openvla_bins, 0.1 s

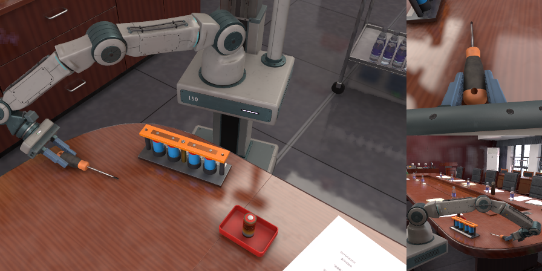R -400 68 1204, 76 62 20, -37 66 -65, 31. Camera 1682, 0 -71 -71

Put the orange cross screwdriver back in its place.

128 128 128 128 128 128 135
